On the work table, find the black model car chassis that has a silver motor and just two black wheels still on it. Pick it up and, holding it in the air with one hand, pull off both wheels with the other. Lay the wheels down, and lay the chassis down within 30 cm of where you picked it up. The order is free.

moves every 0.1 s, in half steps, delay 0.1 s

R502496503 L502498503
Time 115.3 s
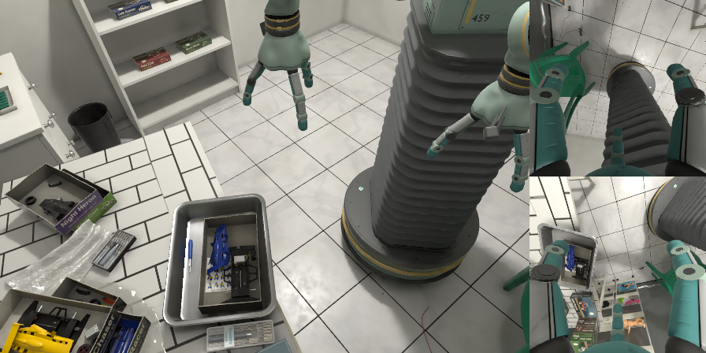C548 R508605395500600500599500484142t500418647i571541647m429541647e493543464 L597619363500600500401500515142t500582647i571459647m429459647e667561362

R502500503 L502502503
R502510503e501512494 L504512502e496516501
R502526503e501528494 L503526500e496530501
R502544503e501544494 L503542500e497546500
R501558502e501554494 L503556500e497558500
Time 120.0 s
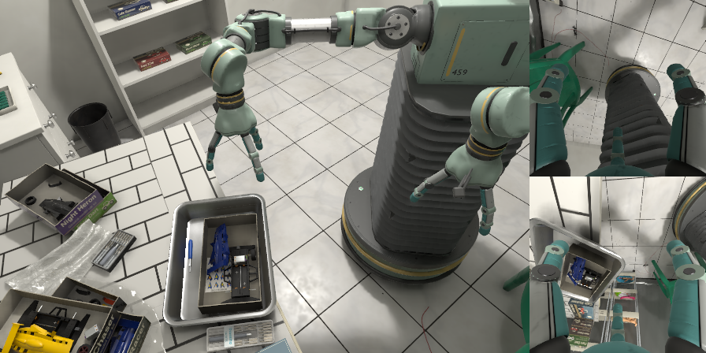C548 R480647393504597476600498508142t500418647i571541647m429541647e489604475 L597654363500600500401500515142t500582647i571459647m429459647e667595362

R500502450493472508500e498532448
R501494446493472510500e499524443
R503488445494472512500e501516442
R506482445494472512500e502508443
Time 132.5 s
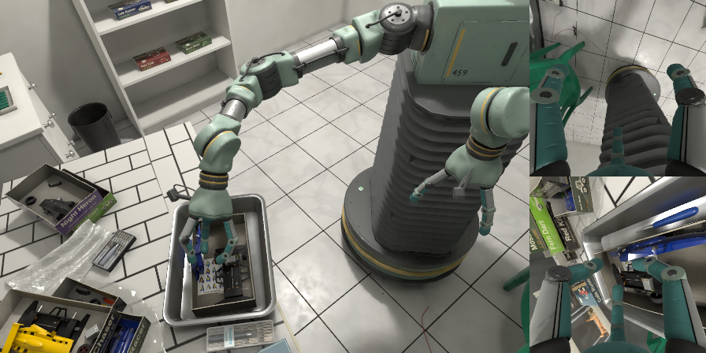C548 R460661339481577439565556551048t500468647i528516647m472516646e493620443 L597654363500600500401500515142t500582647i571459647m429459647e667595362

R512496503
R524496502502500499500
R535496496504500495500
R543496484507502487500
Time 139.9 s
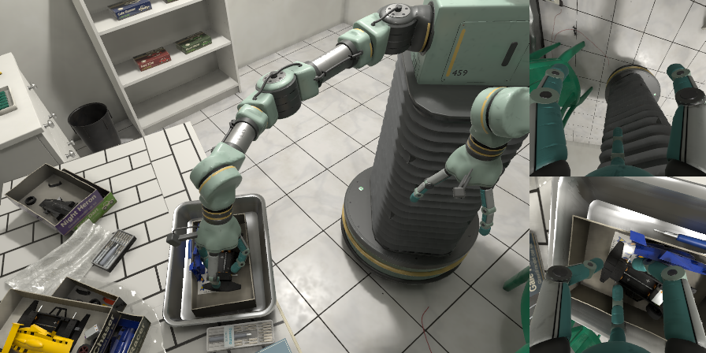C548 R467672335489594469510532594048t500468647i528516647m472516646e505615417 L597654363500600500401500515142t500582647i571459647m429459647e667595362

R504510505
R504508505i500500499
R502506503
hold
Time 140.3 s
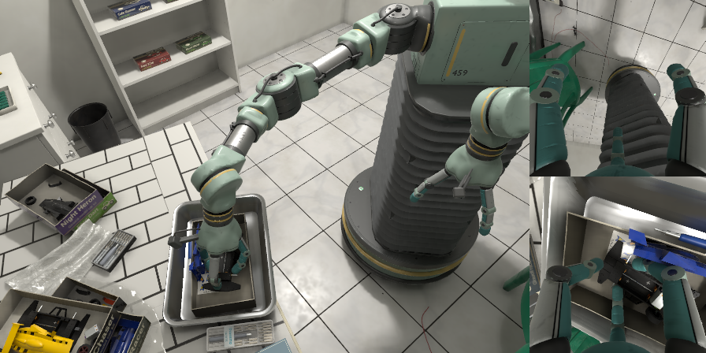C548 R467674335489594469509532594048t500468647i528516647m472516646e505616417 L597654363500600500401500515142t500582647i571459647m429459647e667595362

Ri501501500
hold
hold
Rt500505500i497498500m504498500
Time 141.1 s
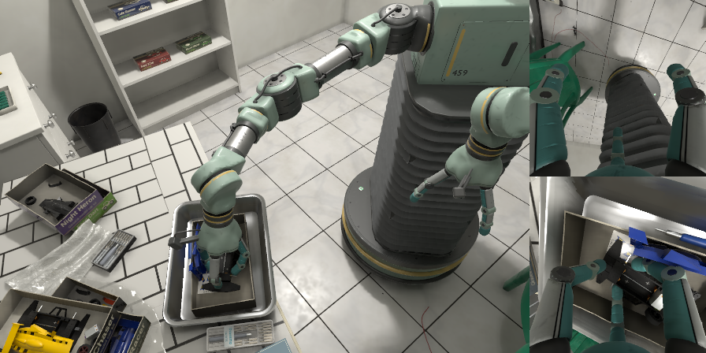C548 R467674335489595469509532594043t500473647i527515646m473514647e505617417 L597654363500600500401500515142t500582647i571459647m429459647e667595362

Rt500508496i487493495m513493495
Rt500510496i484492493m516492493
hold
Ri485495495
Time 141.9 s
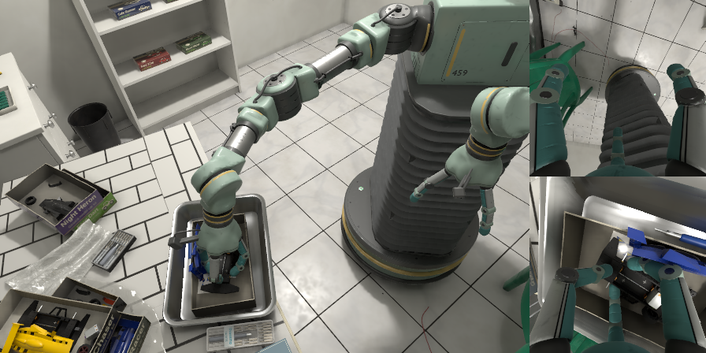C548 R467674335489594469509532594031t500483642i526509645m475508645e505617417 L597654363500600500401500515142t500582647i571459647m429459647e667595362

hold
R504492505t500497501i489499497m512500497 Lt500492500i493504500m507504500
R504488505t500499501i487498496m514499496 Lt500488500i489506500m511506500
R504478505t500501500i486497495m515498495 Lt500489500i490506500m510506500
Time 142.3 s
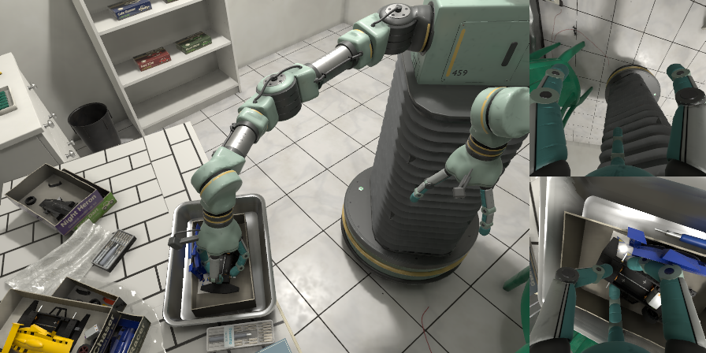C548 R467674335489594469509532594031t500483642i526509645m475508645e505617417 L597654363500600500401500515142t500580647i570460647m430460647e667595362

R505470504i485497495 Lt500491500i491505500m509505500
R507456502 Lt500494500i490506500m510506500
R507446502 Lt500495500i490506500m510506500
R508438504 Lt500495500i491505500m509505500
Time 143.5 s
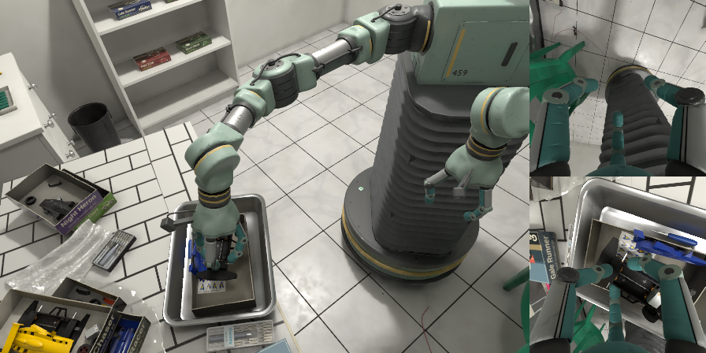C548 R468659335489594469509532594031t500483643i526509645m475509645e503609418 L597654363500600500401500515068t500549647i533481647m467481647e667595362

Lt500488500i495503500m505503500
Lt500487500i496502500m504502500
Lt500496499i497501499m503502499
Lt500488496i483510493m517510493
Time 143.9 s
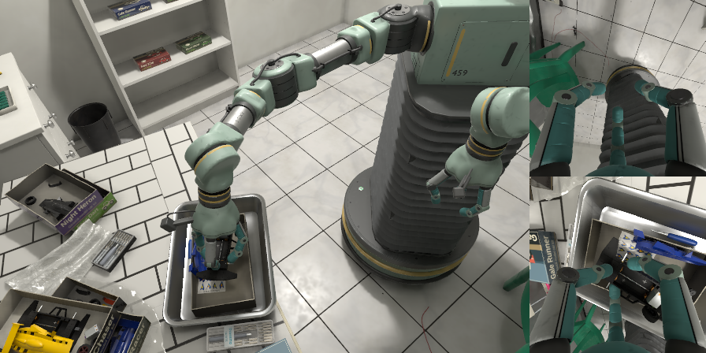C548 R468659335489594469509532594031t500483643i526509645m475509645e503609418 L597654363500600500401500515045t500535647i525486647m475486647e667595362

Lt500496500i500501500m500500499
L505496504t500490497i490506495m510506495
Lt500500502i508495503m492495503
Lt500501501
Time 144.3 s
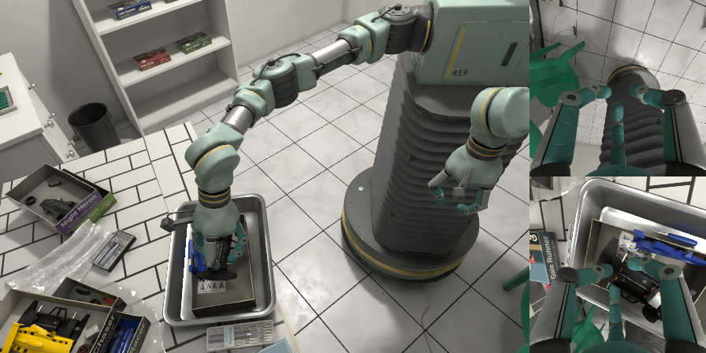C548 R468659335489594469509532594031t500483643i526509645m475509645e503609418 L597654363500600500401500515028t500526645i517490645m483490644e667595362

L504496502
hold
hold
hold
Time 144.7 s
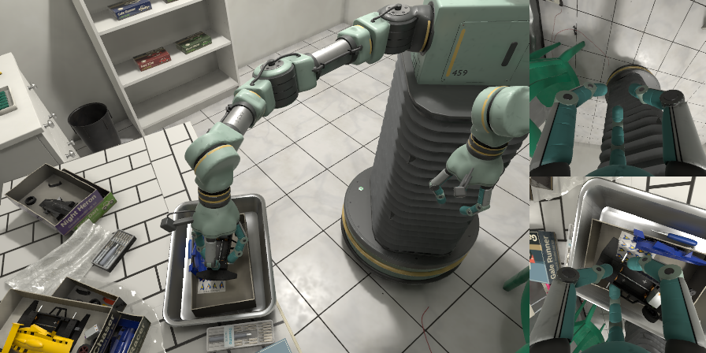C548 R468659335489594469509532594031t500483643i526509645m475509645e503609418 L597654363500600500401500515038t500527646i523486647m477487646e668595362

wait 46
R504492502 L502494503
R504482502e509486488 L502484503e496492501
R504466502e509470488 L502468503e496476501
R502448503e507454490 L501448502e496458501
R502432503e507444490 L501434502e496442501
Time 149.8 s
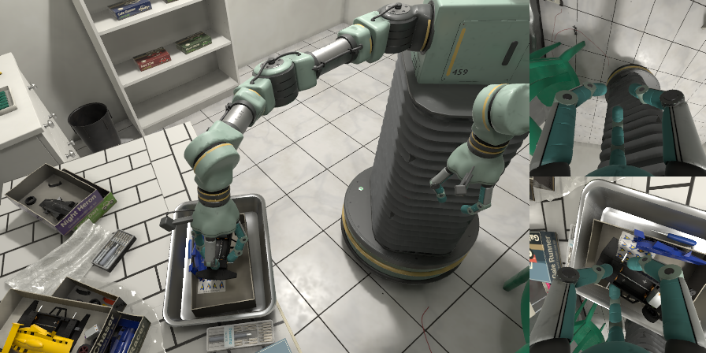C548 R468657335489594469509532594031t500483643i526509645m475509645e503607418 L597652363500600500401500515038t500527646i523486647m477486646e668594362

R504430505e507440490 L501432502e496440501
R504430505e507440490 L502434503e496440501
R505436504e507440490 L502438503e497442500
R502436503e509440488 L503438500e497442500
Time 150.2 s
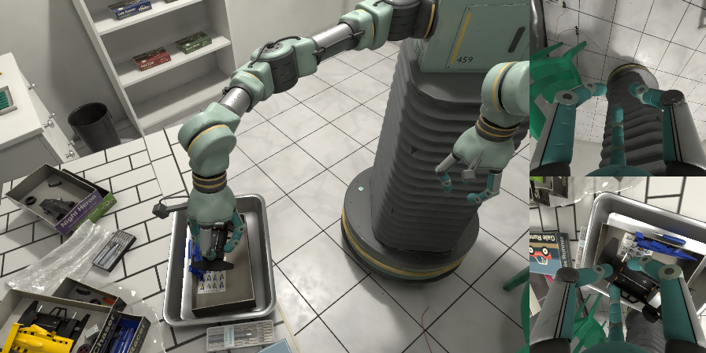C548 R468647335489594469509532594031t500483643i526509645m475509645e503597418 L597642363500600500401500515038t500527646i523486647m477486646e667584362

R502442503e507444490 L503444500e497446500
R502454503e507452490 L503456500e497456500
L502474503
hold
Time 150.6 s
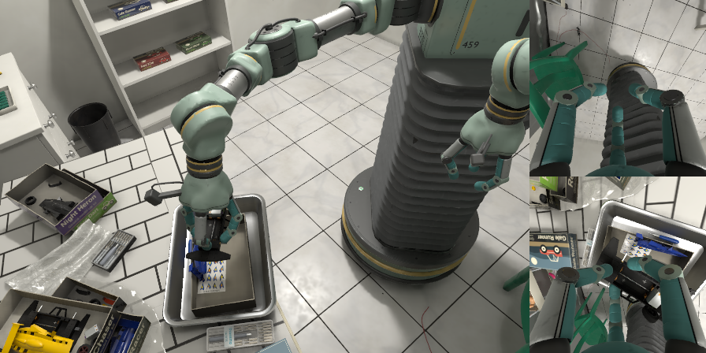C548 R468638335489594469509532594031t500483643i526509645m475509645e503588418 L597633363500600500401500515038t500527646i523486647m477486646e668575362

hold
hold
hold
R505492504
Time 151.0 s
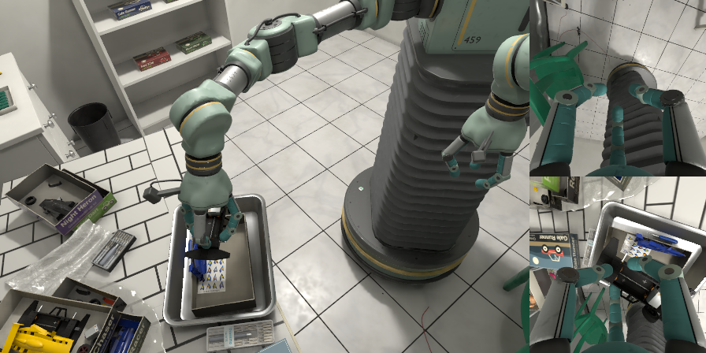C548 R468637335489594469509532594031t500483643i526509645m475509645e503586418 L597632363500600500401500515038t500527646i523486647m477486646e667573362

hold
hold
R506494505502504499500 L497500500501500504500
R510494507502510499500 L490504500500500510500
R521492511502518496500 L476512498501500517500
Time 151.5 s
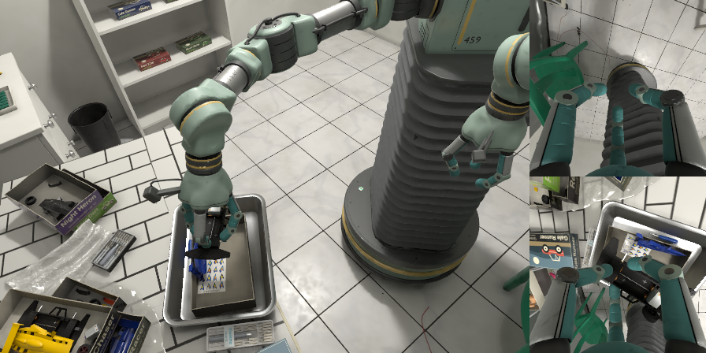C548 R468637335489595469510532594031t500483643i526509645m475509645e503586418 L597632363500600500401500515038t500527646i523486647m477486646e668573362

R529490515504526495500 L465518497501500524500
R536488520506534491500 L452524496503498530500
R541488521507540490500 L445528494504498538500
R544488522507544490500 L440528493504498542500
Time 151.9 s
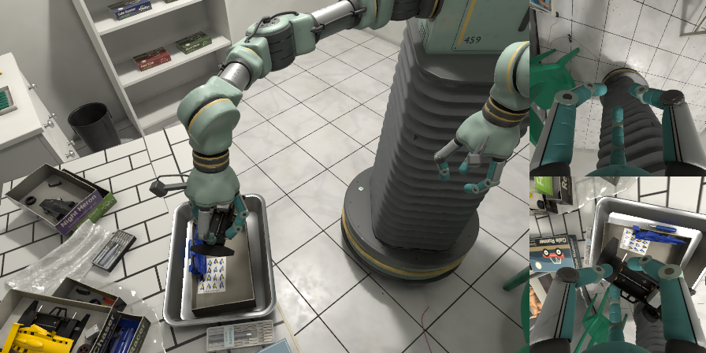C548 R471636337488595472522530593031t500483643i526509645m475509645e502586420 L591634363488599501402488515038t500527646i523486647m477486646e669579362

R545488523507546490500 L440524493504498542500
R545486523507546490500 L440518493504498542500
R544486524508546491500 L441514492503498543500
R545488523508546491500 L443510491504498545500
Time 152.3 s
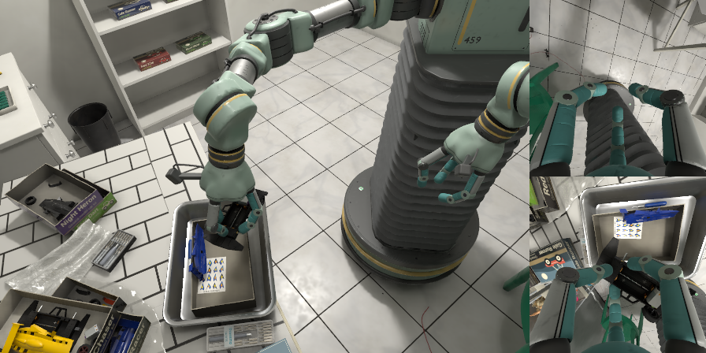C548 R478635340488597479546524585031t500483643i526509645m475509645e501585422 L580639361467594504407466513038t500527646i523486647m477486646e670591361

R545488523508546494500 L446508491504500545500
R547488525508548494500 L448502492506500544500
R545488523508548494500 L451498492504498542500
R544488524506548495500 L453494491504498542500
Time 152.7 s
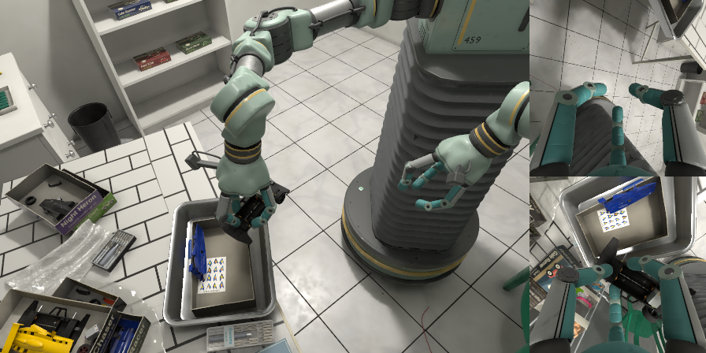C548 R485634344487598486568519571031t500483643i526509645m475509645e501584422 L570640360445583506417445512038t500527646i523486647m477486646e672604363

R545488523508546497500 L456490491503498543500
R545488523508546497500 L458486492504498545500e496578528
R545488523508548497500 L463482491506498544500e496576531
R545488523506548498500 L467480490506498544500
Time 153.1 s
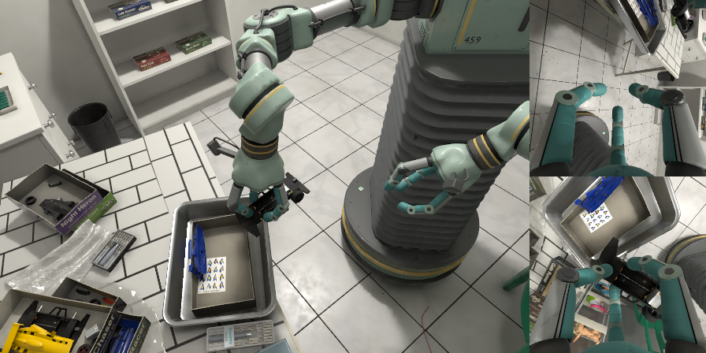C548 R492632348487599494585515551031t500483643i526509645m475509645e501583422 L562639358427568508432427509038t500527646i523486647m477486646e672615366

R545488523507548500500 L471478489506500544500
R545488523508546501500 L477476490506500544500
R545488523508548501500 L480472490506500544500
R545488523507548502500e509488488 L484470489504498542500
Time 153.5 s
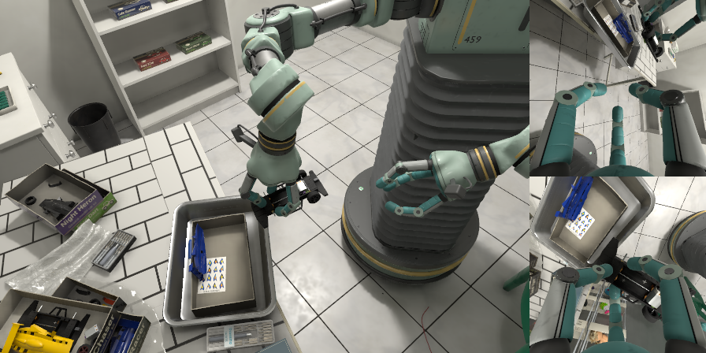C548 R499631351487599501595512527031t500483643i526509645m475509645e502582421 L556635356413549510452413506038t500527646i523486647m477486646e672626371

R544488524507546502500e509482488 L487468490504498542500
R541488521505544504500e509482488 L489470489503498540500
R539490521505540504500e509488488 L487476490504498535500
R532490516505532504500e510486487 L482480493503498528500
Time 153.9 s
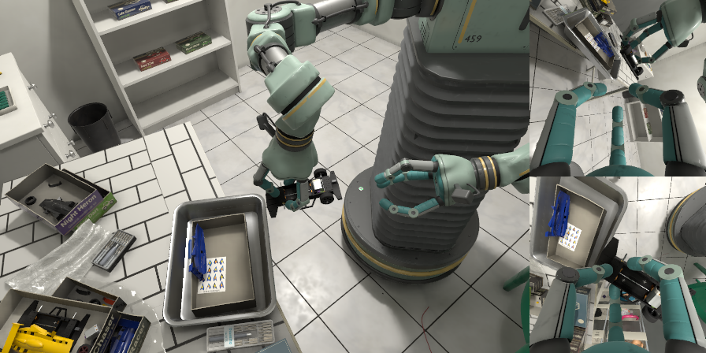C548 R505630355487599508599513502031t500483643i526509645m475509645e503580420 L553630354404527510473404503038t500527646i523486647m477486646e671635376

R523492513504524502500 L476486498502500519500
R514494509 L471492502501500512500
L470496503
L475498507
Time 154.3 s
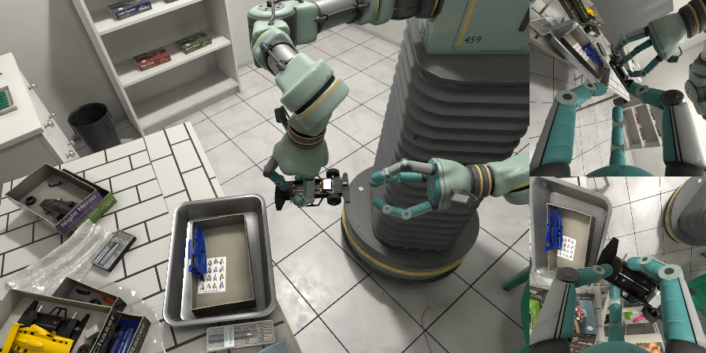C548 R509629357487598512598515487031t500483643i526509645m475509645e503578419 L549628353402515510485401502038t500527646i523486647m477486646e667639380

L484498505
L491498504
hold
hold
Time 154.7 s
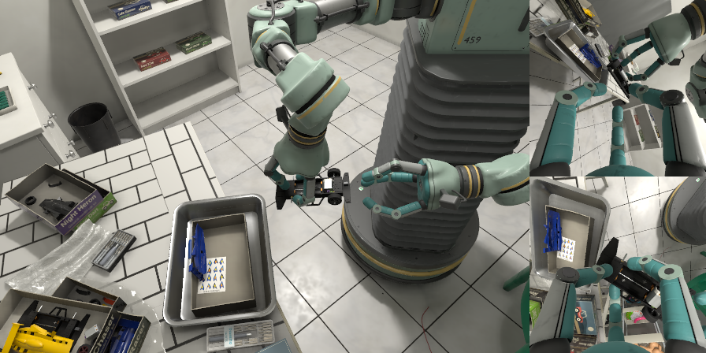C548 R510629357487598513598515487031t500483643i526509645m475509645e503578419 L545628354401514510486401502038t500527646i523486647m477486646e663638381

hold
hold
hold
hold
R501496502
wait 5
L497496502
L490498503
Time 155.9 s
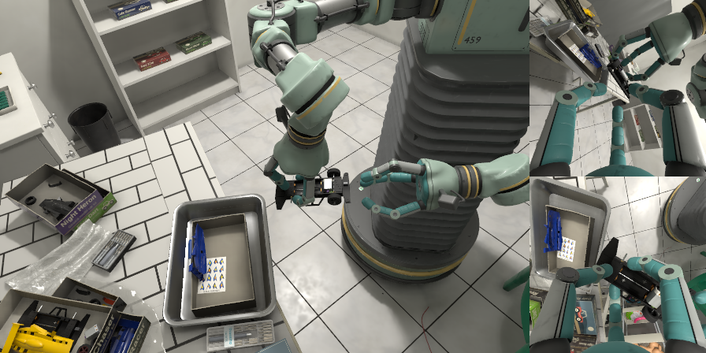C548 R509629357487598513598515487031t500483643i526509645m475509645e503578419 L545628354401514510486401502038t500527646i523486647m477486646e663638381

L475498504502500499500
L464500505
L455500507503502498500
L452502506
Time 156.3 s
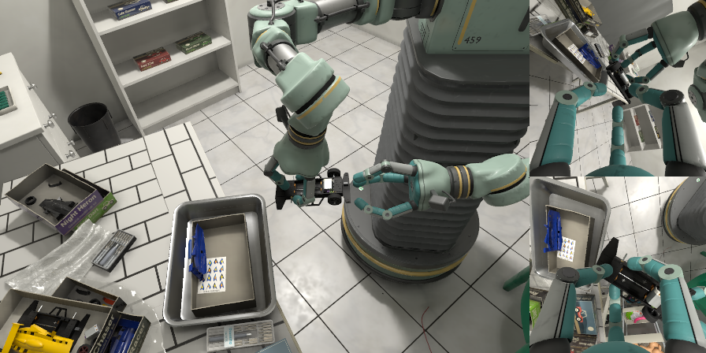C548 R510629357487598513598515487031t500483643i526509645m475509645e503578418 L541629354402514510486401501038t500527646i523486647m477486646e660637381

L455500507
L465500507
L476498505
L485498504
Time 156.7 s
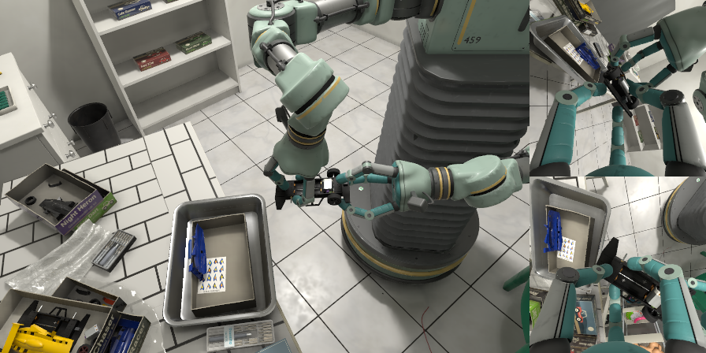C548 R509629357487598513598515487031t500483643i526509645m475509645e503578418 L533629355402515511485401500038t500527646i523486647m477486646e652634382

hold
hold
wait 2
Lt500495500i496503500m504502500
hold
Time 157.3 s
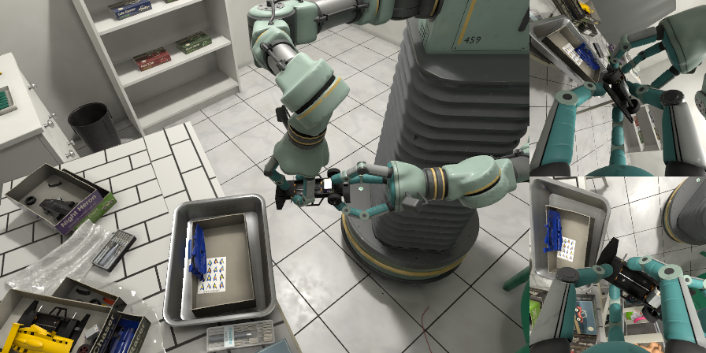C548 R510629357487598513598515487031t500483643i526509645m475509645e503578418 L532630355402515511485401500038t500527646i523486647m477486646e650633383

Li496503500m504503500
Lt500495500i495503500m504503500
Lt500495500i495502500m504503500
Li495502500m504502500
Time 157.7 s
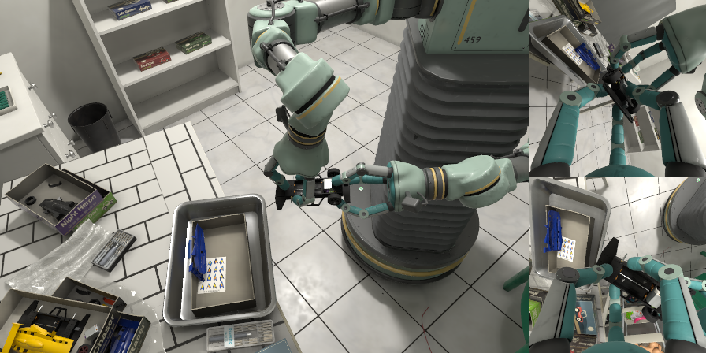C548 R510629357487598513598515487031t500483643i526509645m475509645e503578418 L532630355402515511485401500028t500522646i519489647m481489647e650633383

Lt500495500i495503500m504502500
Lt500501500i495503500m504502500
Lt500501500i495503500m504503500
Li494504500m505503500
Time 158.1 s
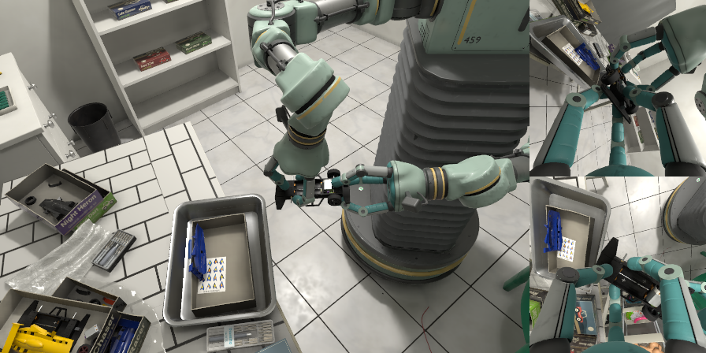C548 R509629357487598513598515487031t500483642i526509645m475509645e503578418 L532630355402515511485401500018t500518647i514492647m485491647e650633383

Li494504499m505503500
Li494504499m505503500
Li494504499m505503500
Lt500496499i496503498m503502498
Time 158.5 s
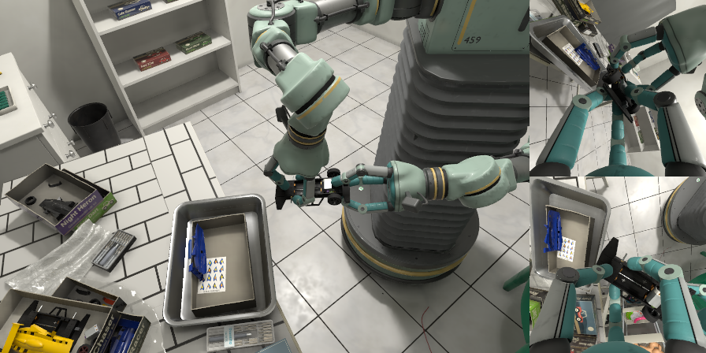C548 R509629357487598513598515487031t500483642i526509645m475509645e503578418 L532630355402515511485401500012t500520647i508494648m490494647e650633383

Lt500490496i491506494m508505494
Lt500484492i485510488m515509488
Lt500480490i481513485m519512486
Lm517512487
Li483514486
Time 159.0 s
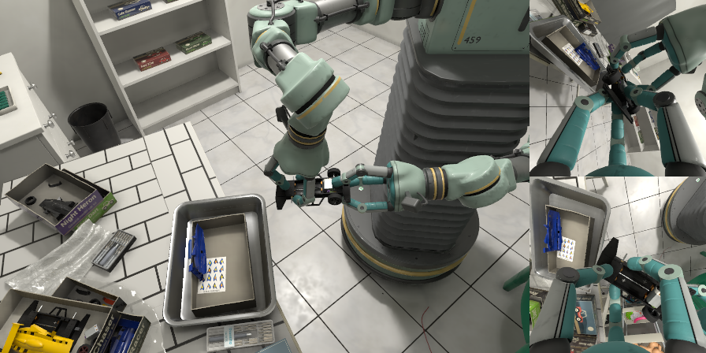C548 R510629357487598513598515487031t500484642i526509645m475509645e503578418 L532630355402515511485401500006t500518646i505495646m494496645e650633383

hold
Lt500482491i484514486m515512488
hold
Li485514486
Lm514512488
Li486514487
Li487514487m513512488
hold
Lm512512489
Rt500499500 Li488515487m511512489
Li488515488
Li489515488
Lm510513490
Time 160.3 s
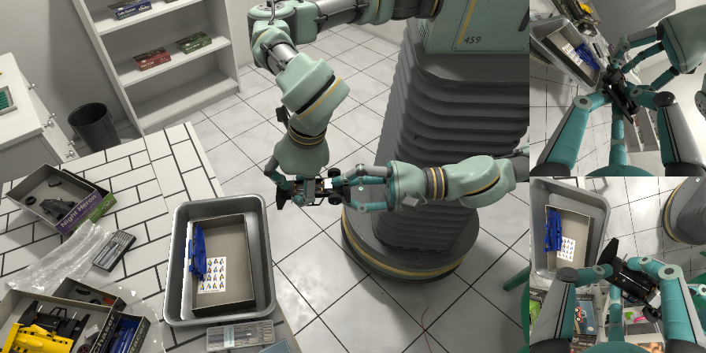C548 R510629357487598513598515487031t500483642i526509645m475509645e503578418 L531630355402515511485401500006t500518646i505496645m493496644e650633383

Lt500481490
Li490515488m509513490
hold
Li491515489
Lm508513491
hold
hold
Li492515490m507513492
hold
Lt500480490
Li493515490m506513492
hold
Lt500480489
hold
Li494516491m505513492
hold
hold
Lm505513493
Li495516491
hold
Lt500479489
Li495516492m504513494
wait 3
Lt500479488i496516492
Ri486496495m514496495 Lm503513494
Rt500496501i490498497m510498497
Rt500489503i498503500m502503500
Rt500485504i503506501m496506501
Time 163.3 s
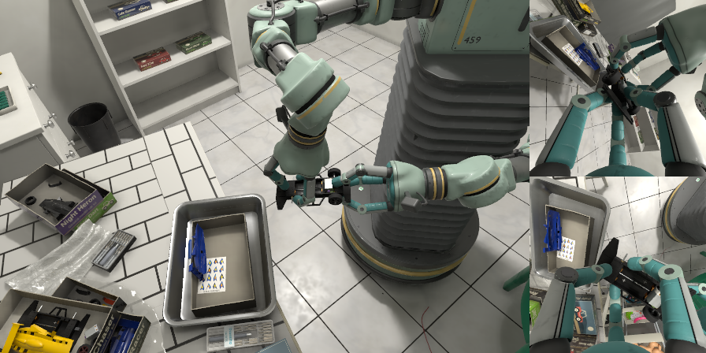C548 R510629357487598513598515487033t500481643i526510645m475509645e503578418 L531630355402515511485401500007t500518646i506496644m493496643e650633383

Rt500488503i504506501m496507501 Lm503512494
Ri503506501m497507501
Li497516493
Ri500501500m500501500 Lm503512495
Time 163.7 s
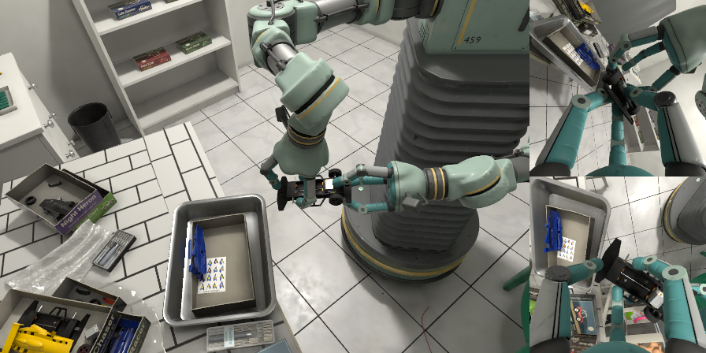C548 R509629357487598512598515487050t500467646i529516647m471517647e503578419 L532630355402515511485401500007t500518646i506495644m493495643e650633383

hold
Lm502512495
R502494503
R501486502
R500476503t500504500i497498500m503498500
R497462502i496498500m504498500
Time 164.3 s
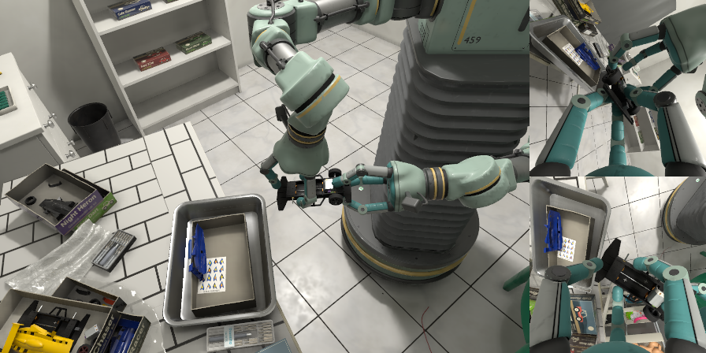C548 R509628357487598513598515487051t500467646i529517647m471517646e503577419 L532630355402515511485401500007t500518646i506495644m493495643e650633383

R495450504t500504500i496498500m504498500
R497440502499498498500t500504500i496498500m504498500 L502496503502500499500
R502438503499492496500t500501500i499499500m501499500 L502496503506498498500
R513442500496484491500t500505499i493496498m506496498 L502496503519496498500
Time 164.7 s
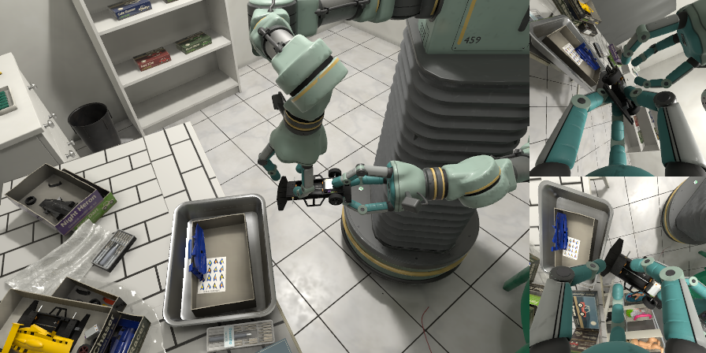C548 R508621357487598512598514487040t500472646i525514646m475514646e504573419 L532630355402515511485401500007t500518646i506495644m493495643e650633383

R524452499495476486500t500501500i498499500m502499500 L504496502538494496500m502512496
R536466498491468482500t500505499i493496498m507496498 L504496502564490494500
R545476496489462479500t500499501i501501501m499501501 L504496502587486492500
R551482494489460476500m499501501 L502496503607484489500e487504513
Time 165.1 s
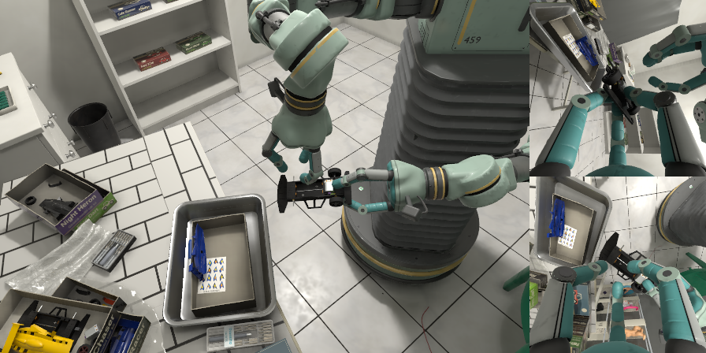C548 R512614356494600507600506500031t500476646i520512645m480512645e504569420 L532630355402515511482404477007t500518646i506495644m493495643e650633383

R552484493488458474500 L502496503619482487500
R551486494488460474500 L502496503626480487500
R549488495489462476500 L502498503626480487500
R542494496491468482500 L502496503617482489500
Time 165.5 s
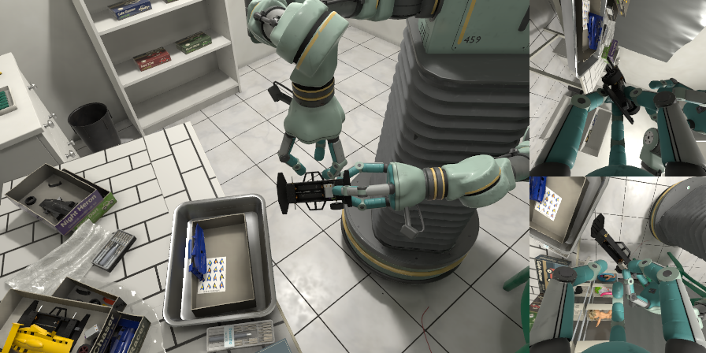C548 R520612355507600501597493523035t500474647i522513646m478513647e503571421 L532630355402515511482440422007t500518646i506495644m493495643e649634384

R535498496492476486500 L502496503606484490500
R524502499496484491500 L504496502582488492500
R516506501 L504496502558490493500
R508504501 L504496502535494496500
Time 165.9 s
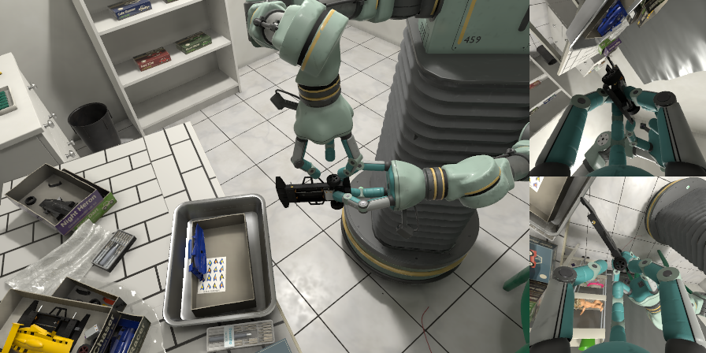C548 R525612354514599498592487536035t500474647i522513646m478513647e503573421 L532630355402515511487492401007t500518646i506495644m493495643e648635386

R504504502
hold
hold
L502496503
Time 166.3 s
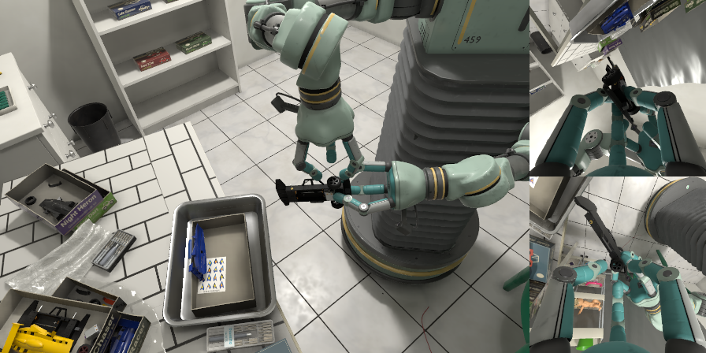C548 R526613354515599498592486537035t500474647i522513646m478513647e503574421 L532630355402515511489503401007t500518646i506495644m493495643e648636386

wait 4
L504494505
hold
hold
Lm503512495
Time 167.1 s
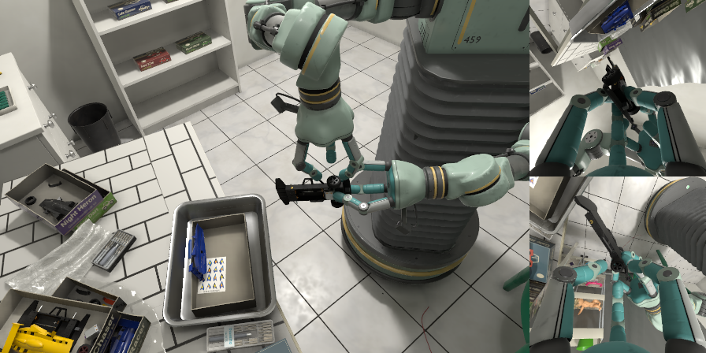C548 R526613354515599498592487537035t500474647i522513646m478513647e502574421 L532629355402515511489503401007t500518646i506495644m493495643e648636386

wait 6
R504504502502500499500
R506510501
R509520498505498496500 Li496515493
R510528497505498496500
